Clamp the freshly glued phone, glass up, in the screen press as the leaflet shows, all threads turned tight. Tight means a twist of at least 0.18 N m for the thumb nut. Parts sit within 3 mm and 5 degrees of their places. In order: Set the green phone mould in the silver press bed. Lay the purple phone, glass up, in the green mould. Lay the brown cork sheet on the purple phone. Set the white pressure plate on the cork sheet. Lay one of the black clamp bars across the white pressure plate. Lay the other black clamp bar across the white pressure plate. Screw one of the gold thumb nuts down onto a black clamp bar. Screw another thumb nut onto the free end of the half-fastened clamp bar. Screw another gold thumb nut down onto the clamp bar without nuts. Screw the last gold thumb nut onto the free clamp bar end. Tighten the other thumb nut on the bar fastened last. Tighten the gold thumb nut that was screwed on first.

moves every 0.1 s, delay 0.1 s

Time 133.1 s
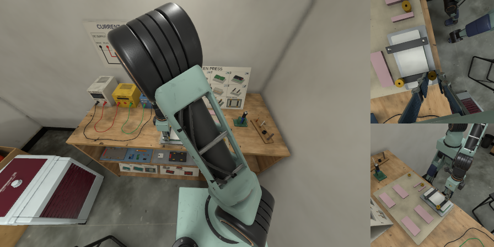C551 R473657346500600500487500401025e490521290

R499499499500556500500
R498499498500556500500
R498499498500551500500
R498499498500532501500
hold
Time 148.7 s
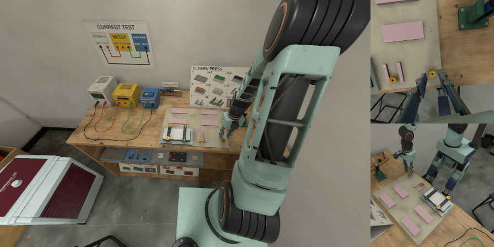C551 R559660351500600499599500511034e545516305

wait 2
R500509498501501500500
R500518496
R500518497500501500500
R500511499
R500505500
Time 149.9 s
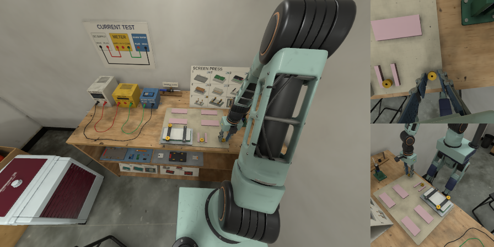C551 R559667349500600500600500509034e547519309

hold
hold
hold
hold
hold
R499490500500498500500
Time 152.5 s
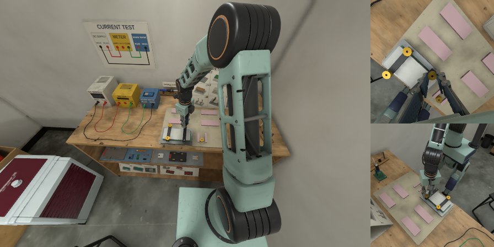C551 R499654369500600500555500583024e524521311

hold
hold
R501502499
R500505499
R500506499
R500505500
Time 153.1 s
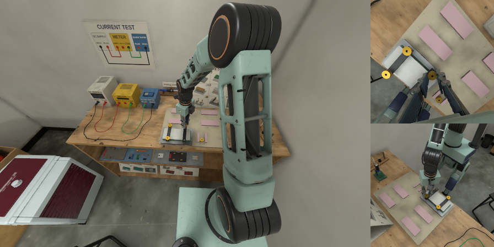C551 R499654368500600500555500583024e524521312

R500503500
R500502500
R500501499
hold
hold
R500501499500522500500
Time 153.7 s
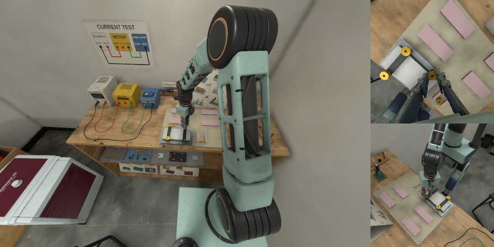C551 R499656369500600500555500583024e523522312

R500501499500545500500
R500501499500554500500
R500501499500555500500
R499501499500555500500
R499501499500556501500
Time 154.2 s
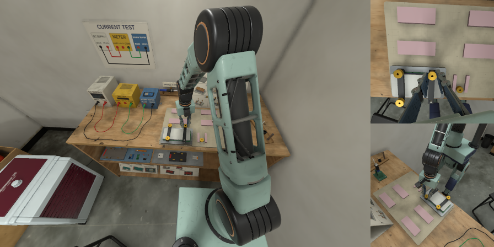C551 R499656369501600500599499515024e517522310

R499501499500556501500
R499501499500555501500
R499501499500554501500
R499501499500554501500
R498501499500555501500
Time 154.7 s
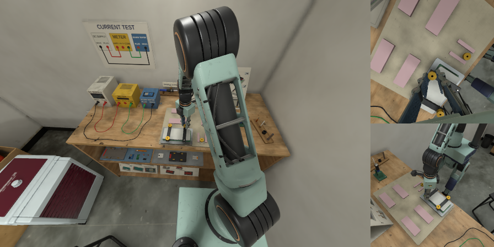C551 R499656369501600500571499430024e508523308

R498501499501555500500e478505493
R498501499501554500500
R498501499500554501500
R498501499500554501500
R498501499500554500500
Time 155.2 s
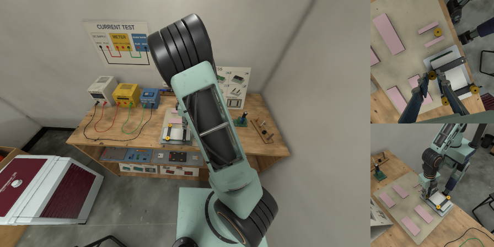C551 R499656369500600500467500405024e498525305

R498501499500555500500
R498501499500555500500
R497501499500555500500
R497501499500551501500
R497501499500532501500
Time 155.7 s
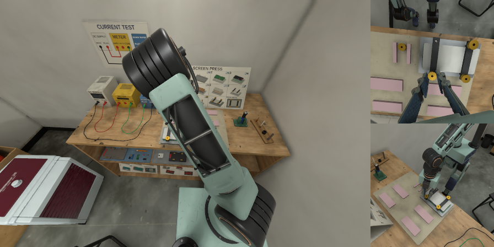C551 R499656369501600500402501478024e488530302

R497501499500511500500
hold
hold
R500500500500500500500
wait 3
R498500499500477500510
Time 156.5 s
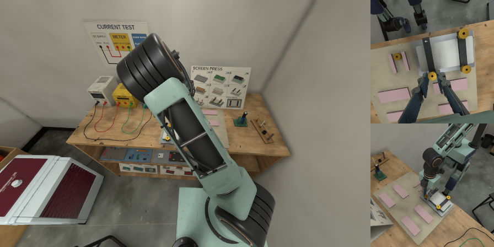C551 R500656369501600500400501497024e485531301

R498501499500454500509
R498501500500445500500
R500500501500446500500
R501500500500446500500
R501500500500446500500
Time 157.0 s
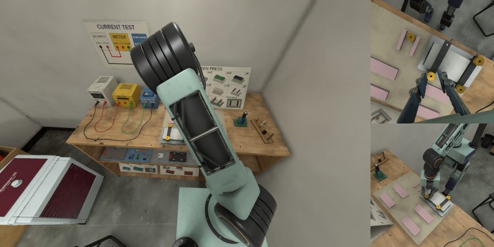C551 R499657368500600500429500430033e492527303

R500500500500446500500
R500499501500445500500
R500499500500445499500
R500500500500446500500
R500500500500446500500
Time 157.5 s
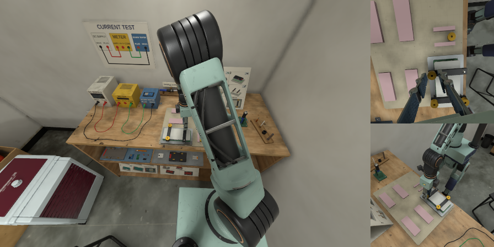C551 R499656368501600500524500403033e502524306

R501500500500446500500
R500500500500445500500
R501500500500445499500
R501500500500445499500
R500500500499446500500
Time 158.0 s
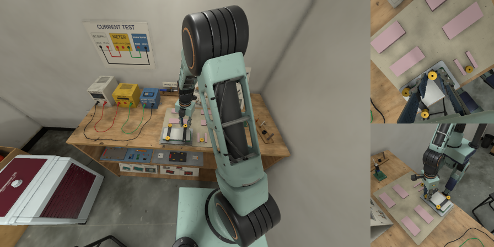C551 R499656368501600500596500470033e512522309

R500500500499446500500
R501500500500446500500
R501500500500446499500
R500500500500445499500
R500501500499445500500
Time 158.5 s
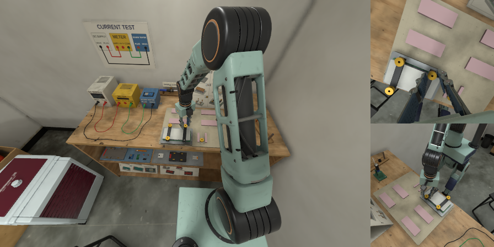C551 R499656368501600500575499566033e521522312

R501501500499446500500
R500500500500446500500
R500500500500447500500
R501500500500446499500
R500501500500446499500
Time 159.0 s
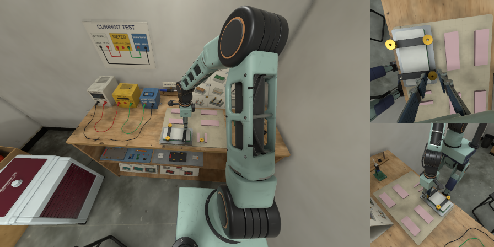C551 R499656368500600500481500598033e531523315

R500501500499445500500
R500500500499453500486
R500500500500491500500
R499500499500533500500
R501500499500552500500
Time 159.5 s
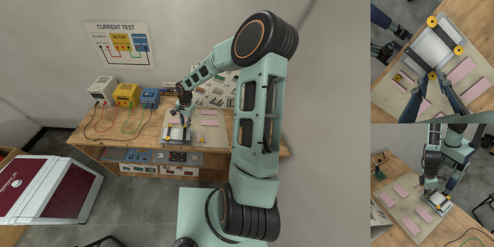C551 R499656368500600500417500555028e538526317

R500500499500555500500
R500499499500555500493
R500499499501555500504
R500499499501554500500
R500499500500554500500
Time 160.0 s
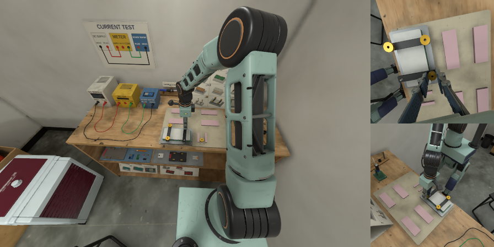C551 R499657368500600500508500600025e529523314

R500499500500554500500
R500499500501555500500
R499499500501555500500
R499499500500554501500
R499499500500553501500
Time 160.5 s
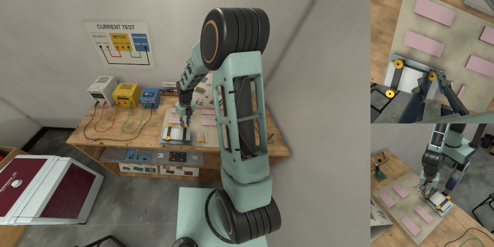C551 R499657368501600500584500554025e519522312

R499499500501554500500
R499499500501555500500
R499499500500554501500e480501493
R499499500500555501500
R499499499501554500500
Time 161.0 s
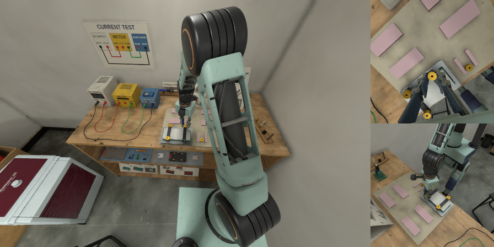C551 R499657368500600499584500446025e509523309

R499499499501554500500
R499499499500555500500
R499499499500555500500
R499499499500554500500
R498499499500553501500
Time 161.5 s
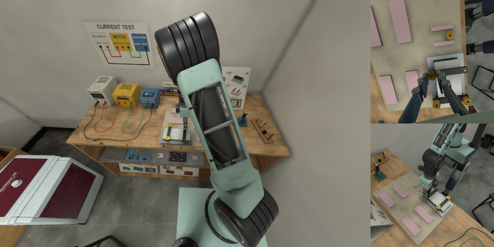C551 R499657368501600500497500400025e499525305

R498499499500555501500
R498499499500555500500
R498499499500555500500
R498499499500554501500
R498499499500551501500
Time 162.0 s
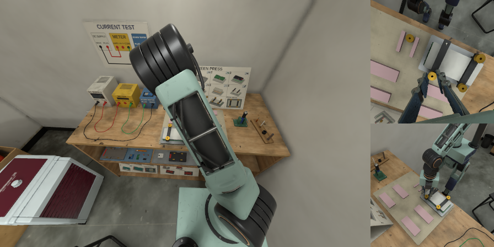C551 R499657369501600500419501442025e490529303

R498499499500532500500
hold
hold
hold
R500500500500500500500
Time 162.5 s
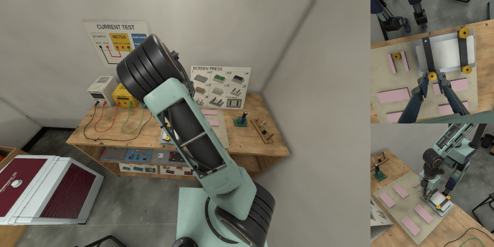C551 R499657369501600500400501497025e485531301

hold
hold
hold
R500500500500500500500
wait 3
R499499499500476500510
R498499499499453500508
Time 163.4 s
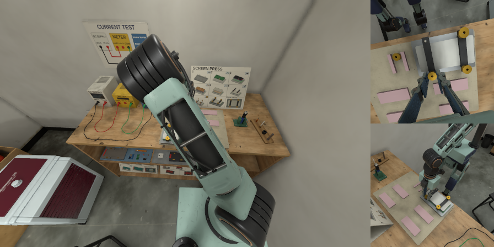C551 R500657369501600500400501494025e485532301

R499499499499445500500
R500500500500445500500
R501500500500445500500
R501499500500445500500
R500500500500445500500
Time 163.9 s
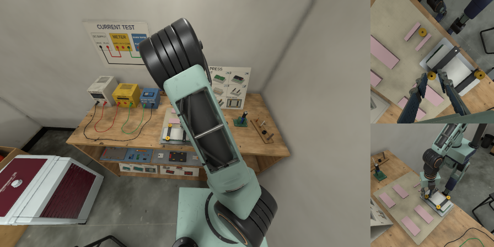C551 R499657369501600500453500412033e494527304

R500500500500445500500
R500500500500445500500
R501499500500446500500
R501500500500446499500
R500500500500446499500
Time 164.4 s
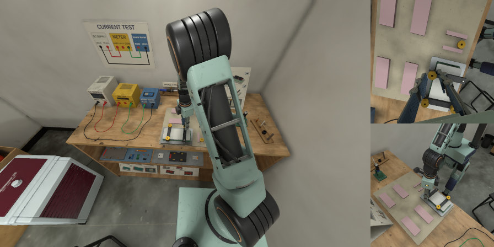C551 R499657368500600500551500414033e505523307

R500500500500445500500
R501500500499446500500
R500500500499445500500
R500500500500446500500
R501500500500447500500
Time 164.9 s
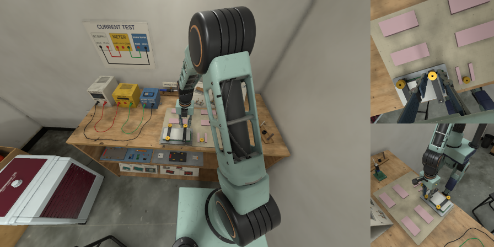C551 R499657368500600500600500501033e514522310

R500500500500447499500
R500500500500446499500
R500500500499445500500
R501500500499446500500
R500501500500446500500
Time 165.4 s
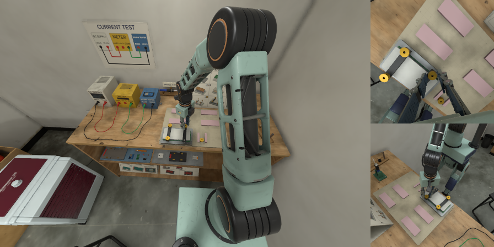C551 R499657369500600500551500586033e523522313

R500501499500446499500
R501500500500446499500
R501500500499446500500
R500500500499445500500
R500500501500445500500
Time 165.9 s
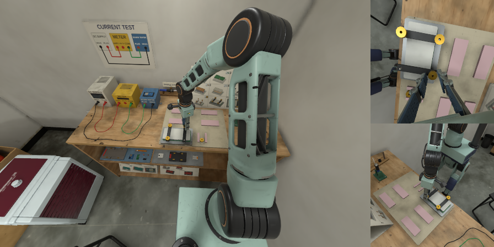C551 R499657368500600500453501588033e533524316

R500500500500453500486
R500501499500492500500
R500500500500533500500
R501500499500552500500
R501500499500555500500
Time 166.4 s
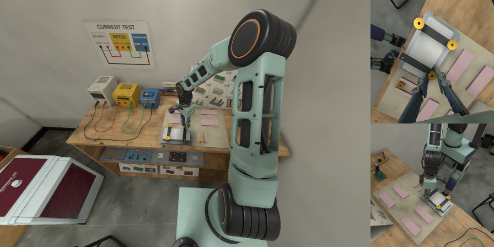C551 R499657369500600500431500573025e537525317

R500500499500555500493
R500500500500556500504
R500500500500556500500
R500500500501556500500
R500500500501555500500
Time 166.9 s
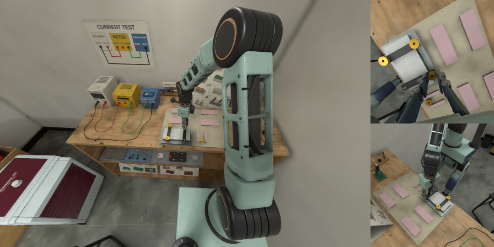C551 R499657369500600500538500593025e527523314

R500500500501554500500
R500500500500554500500
R500499500500555500500
R499499500500554500500
R499499500501554501500
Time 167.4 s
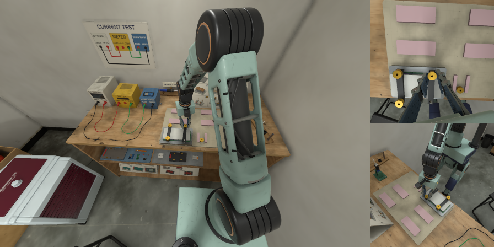C551 R499657368501600499599499515025e518522311

R499499500501553501500
R499499500500553500500e480501493
R499499500500555500500
R499499500500554500500
R499499500501553500500
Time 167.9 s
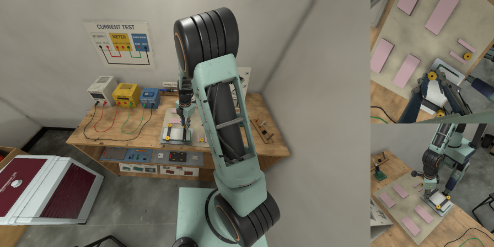C551 R499657368501600499564499423025e508523308

R499499499501554500500
R499499499500554501500
R499499499500555501500
R499499499500554500500
R499499499500554500500
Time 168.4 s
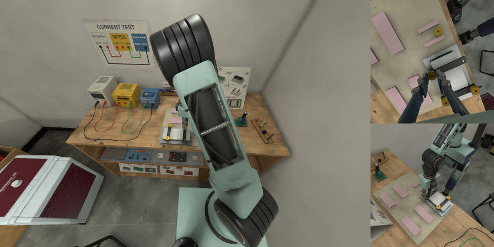C551 R499657368500600500467500406025e498525305

R498499499500554500500
R498499499500554500500
R498499499500555500500
R498499499500551500500
R498499499500532500500
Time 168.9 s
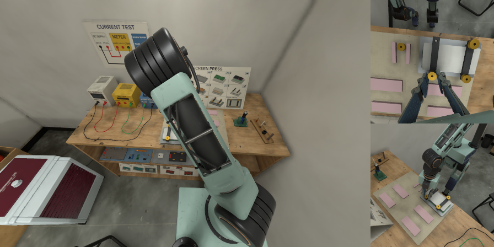C551 R499657369501600500402501479025e488530302

hold
hold
hold
R500500500500500500500
hold
hold
